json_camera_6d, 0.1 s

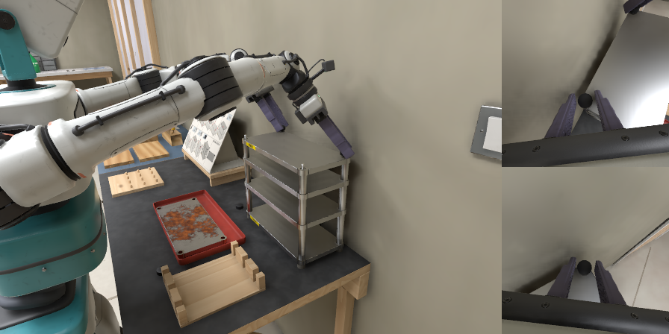R 244 -45 767, 64 74 20, -17 38 -91, 39. L 103 -139 1014, 55 83 6, -45 36 -81, 39. Base. Camera 582, -5 -92 -38
{"right": {"position": [0.244, -0.045, 0.767], "rotation": [0.747, -0.552, -0.369, -0.165, 0.384, -0.908], "gripper": 0.039}, "left": {"position": [0.103, -0.139, 1.014], "rotation": [0.700, -0.420, -0.578, -0.454, 0.362, -0.814], "gripper": 0.039}, "base": [0.000, 0.000, 0.000]}

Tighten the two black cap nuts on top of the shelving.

{"right": {"position": [0.244, -0.046, 0.767], "rotation": [0.750, -0.557, -0.357, -0.148, 0.384, -0.911], "gripper": 0.039}, "left": {"position": [0.103, -0.140, 1.015], "rotation": [0.703, -0.423, -0.572, -0.446, 0.364, -0.818], "gripper": 0.039}, "base": [0.000, 0.000, 0.000]}
